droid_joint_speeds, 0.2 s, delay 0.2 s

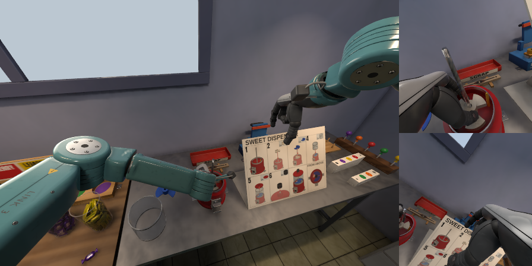R joints 131 57 -99 120 83 -81 64, 476 -228 382, 0 0 -100, 100 0 0, 45, tips 15 5 124, 16 87 125, 6 44 74. L joints 89 8 -111 97 34 -75 140, 511 -48 101, 17 -37 -91, -91 -42 0, 16, tips 17 -25 124, 15 -67 126, 7 -45 63. Torso joints 307. Base. Camera 156 0 599, 82 0 -58, 0 -100 0

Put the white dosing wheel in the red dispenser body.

[0.00, 0.00, 0.00, 0.00, 0.00, 0.00, 0.00, 0.61, 0.000, 0.009, 0.000, 0.000, -0.010, 0.000, -0.002, 0.002, 0.006, 0.00, 0.00, 0.00, 0.00, 0.00, 0.00, 0.00, 0.65, -0.009, 0.021, 0.000, 0.000, 0.000, 0.000, 0.000, 0.000, 0.020, 0.000, 0.000, 0.000, 0.00]
